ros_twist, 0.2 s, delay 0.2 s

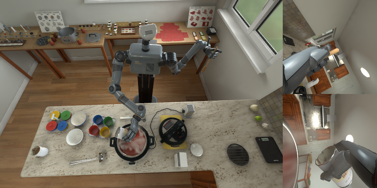R 735 -74 343, 61 -68 -41, 75 32 58, 62, tips 17 3 124, 27 80 125, 6 83 125, -16 84 121. L 72 524 544, 77 -56 31, -58 -81 -3, 0, tips 57 -99 77, 25 -46 57, 6 -44 53, -14 -42 47. Base. Camera 922 70 1272, -51 -7 -86, -11 99 -1

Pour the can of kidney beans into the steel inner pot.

right_twist: {linear: {x: -0.005, y: -0.044, z: -0.010}, angular: {x: 0.69, y: -0.04, z: 0.02}}
right_gripper: {position: 0.048}
right_thumb: {thumb_x: 0.000, thumb_y: 0.000, thumb_z: 0.000}
right_index: {index_x: 0.000, index_y: 0.000, index_z: 0.000}
right_middle: {middle_x: 0.000, middle_y: 0.000, middle_z: 0.000}
right_ring: {ring_x: 0.000, ring_y: 0.000, ring_z: 0.000}
left_twist: {linear: {x: 0.230, y: -0.066, z: -0.005}, angular: {x: 0.22, y: 0.07, z: -0.65}}
left_gripper: {position: 0.000}
left_thumb: {thumb_x: 0.000, thumb_y: 0.000, thumb_z: 0.000}
left_index: {index_x: 0.000, index_y: 0.000, index_z: 0.000}
left_middle: {middle_x: 0.000, middle_y: 0.000, middle_z: 0.000}
left_ring: {ring_x: 0.000, ring_y: 0.000, ring_z: 0.000}
cmd_vel: {linear: {x: 0.000, y: 0.000}, angular: {z: 0.00}}
